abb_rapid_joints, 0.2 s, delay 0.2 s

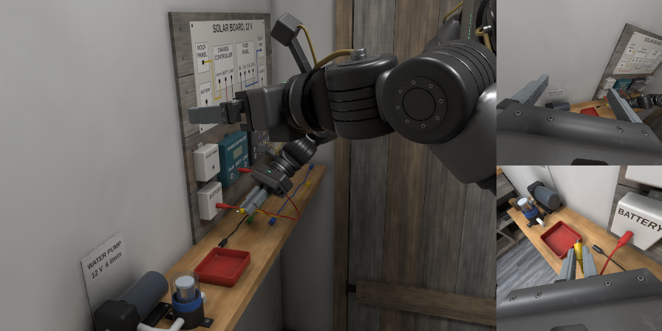R joints 46 18 -72 84 -22 -25 -125, 600 40 111, 49 64 -59, 81 -59 2, 13. L joints -15 50 52 136 -57 -2 -97, 448 430 447, 90 -41 -15, -41 -91 -1, 110. Torso joints 917. Base. Camera 210 959 553, 36 -88 -31, -93 -36 -6
T_ROB_R: MoveAbsJ [46.4,18.5,-72.4,83.6,-22.0,-25.2,-125.0], vmax, fine, tool0;
T_ROB_R: g_MoveTo 13.3;
T_ROB_L: MoveAbsJ [-14.7,49.9,52.3,135.8,-57.3,-1.7,-97.4], vmax, fine, tool0;
T_ROB_L: g_MoveTo 110.0;
Set_torso [917.1];
Set_base [0.0,0.0,0.0];

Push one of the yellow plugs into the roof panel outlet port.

T_ROB_R: MoveAbsJ [47.5,15.8,-66.5,90.7,-27.4,-48.9,-112.6], vmax, fine, tool0;
T_ROB_R: g_MoveTo 0.0;
Set_base [0.1,0.0,0.0];
